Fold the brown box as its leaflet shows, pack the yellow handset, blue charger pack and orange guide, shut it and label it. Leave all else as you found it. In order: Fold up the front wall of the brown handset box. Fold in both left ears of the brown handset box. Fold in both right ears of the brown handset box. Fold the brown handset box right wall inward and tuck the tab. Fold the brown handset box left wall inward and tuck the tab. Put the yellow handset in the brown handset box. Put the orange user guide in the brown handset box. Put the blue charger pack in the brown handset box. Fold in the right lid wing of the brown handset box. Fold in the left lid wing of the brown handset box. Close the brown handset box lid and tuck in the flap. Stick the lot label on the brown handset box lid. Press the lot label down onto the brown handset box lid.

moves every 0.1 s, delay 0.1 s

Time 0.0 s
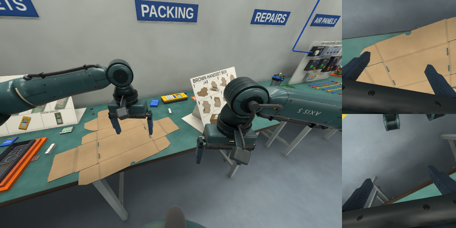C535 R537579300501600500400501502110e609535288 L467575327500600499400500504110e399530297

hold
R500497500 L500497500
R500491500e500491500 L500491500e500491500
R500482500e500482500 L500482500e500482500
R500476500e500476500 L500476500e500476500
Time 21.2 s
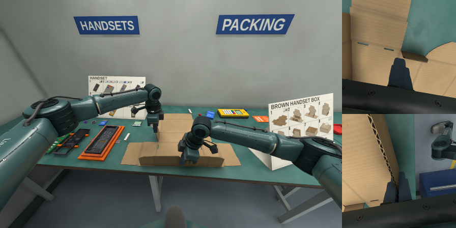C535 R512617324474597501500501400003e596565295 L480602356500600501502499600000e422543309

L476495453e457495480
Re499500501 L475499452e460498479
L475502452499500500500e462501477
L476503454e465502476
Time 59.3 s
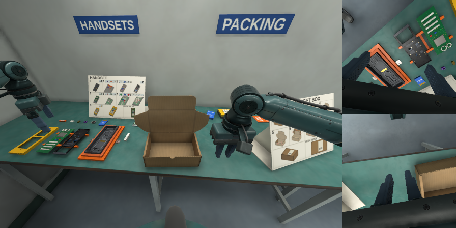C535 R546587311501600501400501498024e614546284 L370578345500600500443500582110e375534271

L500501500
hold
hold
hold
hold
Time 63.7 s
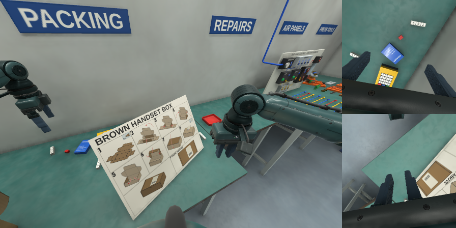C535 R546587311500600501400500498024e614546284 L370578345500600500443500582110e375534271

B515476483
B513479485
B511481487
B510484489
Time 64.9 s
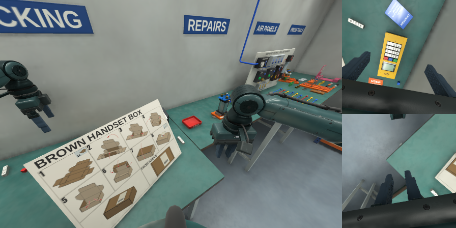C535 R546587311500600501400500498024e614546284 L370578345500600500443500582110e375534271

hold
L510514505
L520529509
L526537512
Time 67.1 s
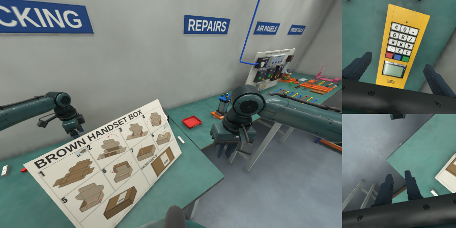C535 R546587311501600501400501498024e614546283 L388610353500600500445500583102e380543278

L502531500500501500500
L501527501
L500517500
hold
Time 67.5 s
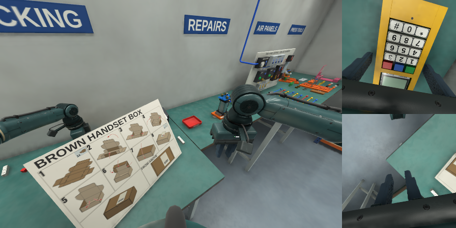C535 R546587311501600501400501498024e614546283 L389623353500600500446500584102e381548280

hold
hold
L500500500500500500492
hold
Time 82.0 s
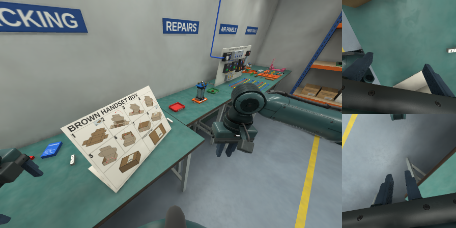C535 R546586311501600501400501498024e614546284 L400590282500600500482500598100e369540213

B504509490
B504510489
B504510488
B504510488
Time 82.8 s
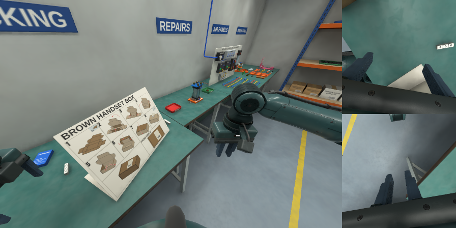C535 R546586311501600501400501498024e614546284 L400590282500600500482500598100e369540213

B504508490
B503508490
B503507492
B502506493
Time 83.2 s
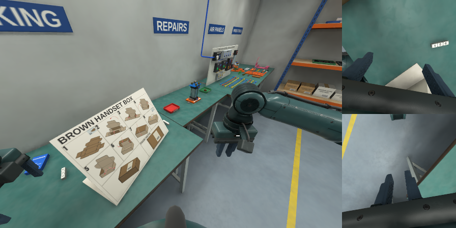C535 R546586311500600501400501498024e614546284 L400590282500600500482500598100e369540213

B502505494
B501504495
B501503497
hold
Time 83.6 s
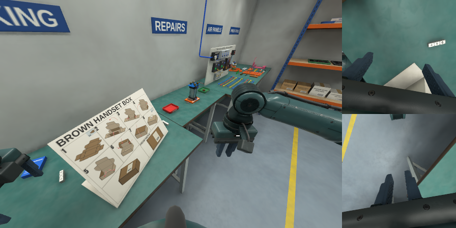C535 R546586311501600501400501498024e614546284 L400590282500600500482500598100e369540214

hold
B500500499
B501501498
B501502498
B501503497
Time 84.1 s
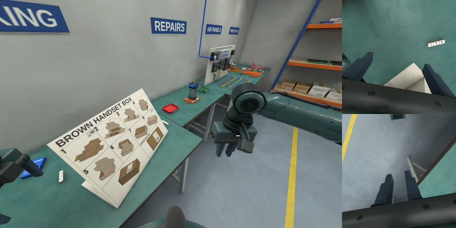C535 R546586311501600501400501498024e614546284 L400590282500600500482500598100e368540214

B501503497
B501503496
B502503496
B502504495
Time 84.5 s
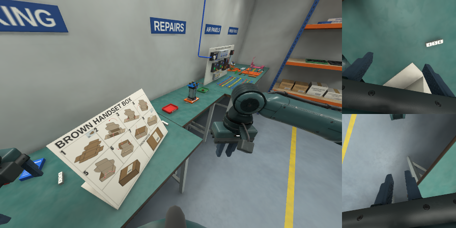C535 R546586311501600501400501498024e614546284 L400590282500600500482500598100e368540214

B502505495
B502505494
B502505494
B502505494
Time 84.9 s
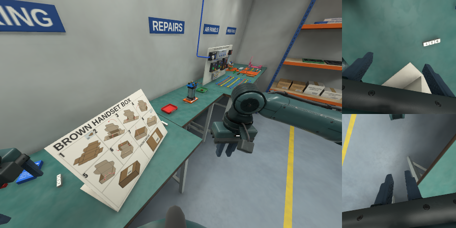C535 R546586311501600501400501498024e614546284 L400590282500600500482500598100e368540214

B502505494
B502505494
B502505494
B502505494
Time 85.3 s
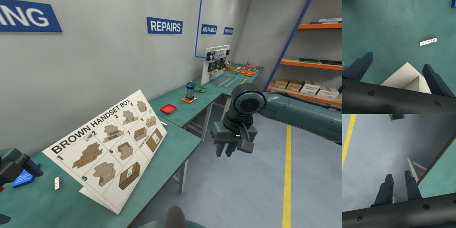C535 R546586311501600501400501498024e614546284 L400590282500600500482500598100e368540214

B502505495
B501504495
B501504495
B501503496
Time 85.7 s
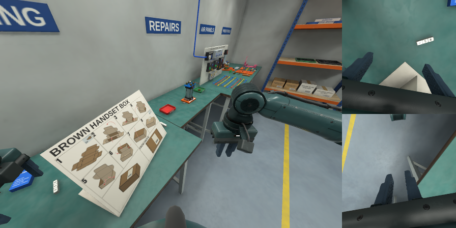C535 R546586311501600501400501498024e614546284 L400590282500600500482500598100e368540214

B502503496
B501503497
B501502497
B501501498
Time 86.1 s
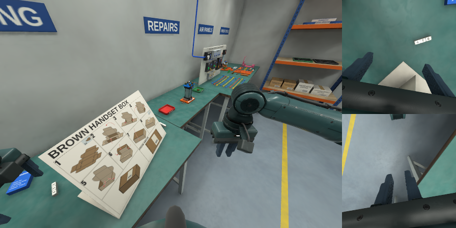C535 R546586311501600501400501498024e614546284 L400590282500600500482500598100e368540214

hold
hold
hold
hold
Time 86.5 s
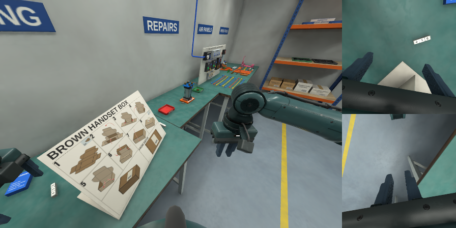C535 R546586311501600501400501498024e614546284 L400590282500600500482500598100e368540214

hold
Le501490499
Le501484498
Le502481500
Le502483499
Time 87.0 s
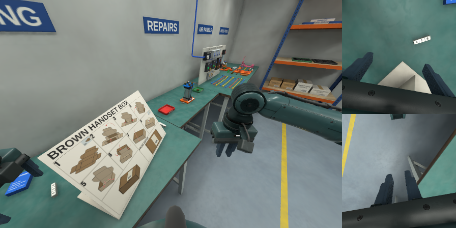C535 R546586311501600501400501498024e614546284 L400590282500600500482500598100e369535214

Le502482499
Le503482501
Le503480499
Le504480500
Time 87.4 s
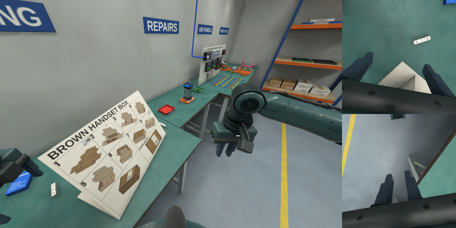C535 R546586311501600501400501498024e614546284 L400590282500600500482500598100e369530214

Le504480500
Le505479502
hold
hold
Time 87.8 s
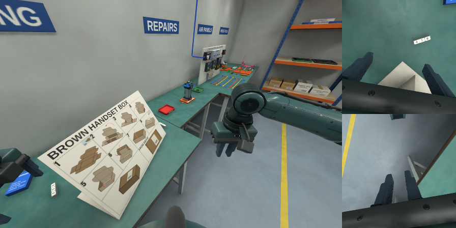C535 R546586311501600501400501498024e614546284 L400591282500600500482500598100e371521214

hold
L490500524500493500500
L482501547500486500500
L479503560500483500500
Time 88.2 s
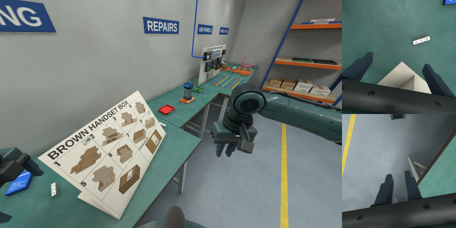C535 R546586311500600501400500498024e614546284 L398590286500600501479499598100e370522217

L481503559500483500500
L486503559500484501500
L493505560500484500500
L502508562502483498500
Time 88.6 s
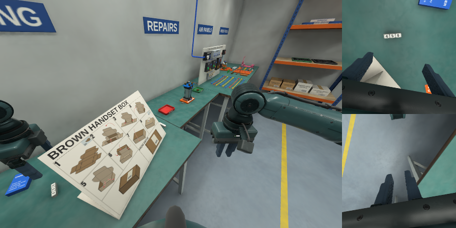C535 R546586311501600501400501498024e614546284 L391592310500600500456500590100e366539239

L510509562505483496500
L516510561506485495500
L520511560506486495500
L522511560505487496500
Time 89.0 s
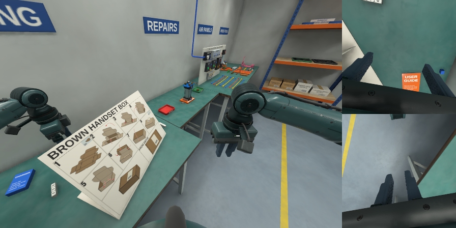C535 R546586311501600501400501498024e614546284 L395596339506600506435500576100e375560267

L522511560505487496500
L522511561506487496500
L521510556506488496500
L514506536504492498500
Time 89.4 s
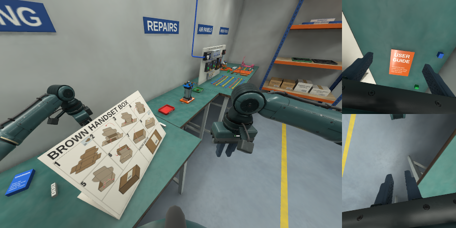C535 R546586311501600501400501498024e614546284 L403600360511599513423500564100e386564281

L505501515
hold
hold
L500518501e499504498
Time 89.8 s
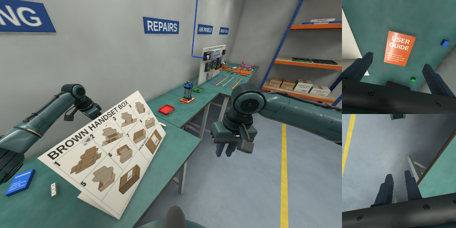C535 R546586311501600501400501498024e614546284 L406602370512598516419500558100e392564288

L500535502500500500495e501510496
L501539502e503512497
L502532503
L503527504
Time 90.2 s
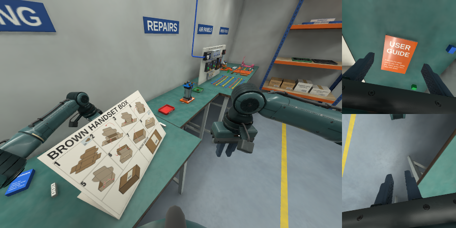C535 R546586311501600501400501498024e614546284 L407614370512598516419500558095e393568287

L503525503
L501515502
hold
hold
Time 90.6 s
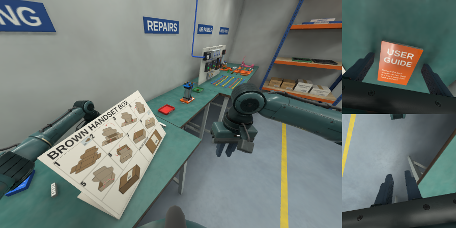C535 R546586311501600501400501498024e614546284 L408622371512598516419500558095e395570287

hold
L500501500
L500502500
L500504500
L500505500
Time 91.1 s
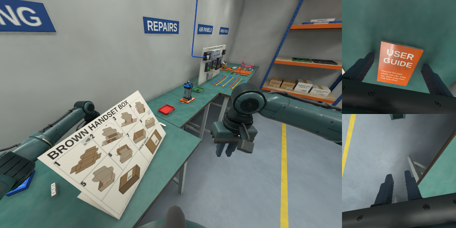C535 R546586311501600501400501498024e614546284 L407622371512598517419500558095e395571287

L500505500
L500505500
L500500500
hold
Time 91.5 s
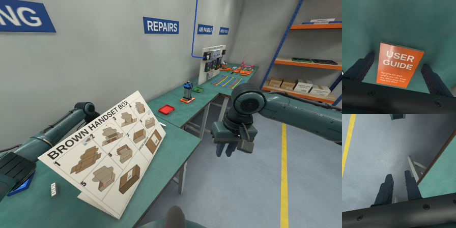C535 R546586311500600501400501498024e614546284 L407624372512598517419500558095e395571288

hold
hold
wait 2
L500500501
L500499501500500500497
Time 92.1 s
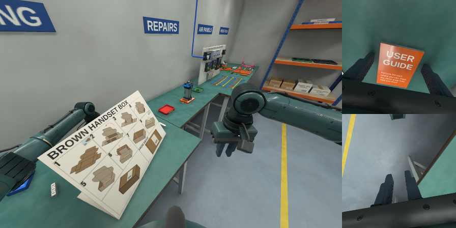C535 R546586311501600501400501498024e614546284 L407624371512598516419500558095e395571287

hold
L500500500500500500497
hold
L500500500500500500497
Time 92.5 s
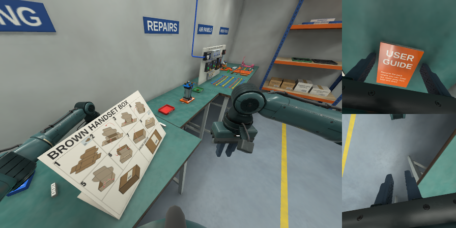C535 R546586311501600501400501498024e614546284 L407624372512598516419500558090e395571288

hold
L500500500500500500497
hold
L500500500500500500497
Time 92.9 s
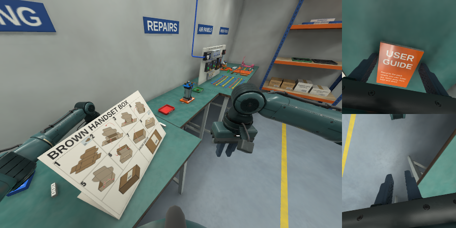C535 R546586311501600501400501498024e614546284 L407624372512598516419500558084e395571288

hold
L501500500500500500497
hold
L500500500500500500497
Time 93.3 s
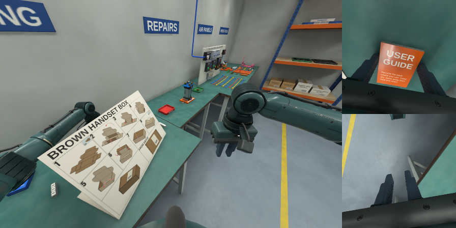C535 R546586311501600501400501498024e614546284 L408623372512598516419500558078e395571288

hold
L499500500500500500497
hold
L500500500
L500500500500500500497
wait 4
R500495500e500495500 L500495500e499495499
R500487500e500487500 L500487500e499487499
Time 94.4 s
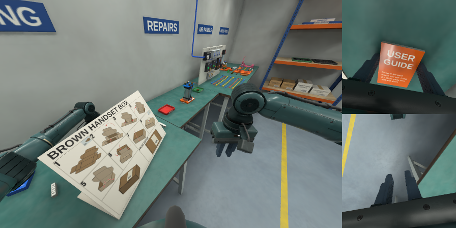C535 R546586311501600501400501498024e614546284 L408623372512598516419500558075e395571287

R500478500e500480500 L500478500e499481499
R500475500e499478501 L500474500e499479500
R500479500e500481500 L500479500e500481500
R500482500e500482500 L500482500e500482499
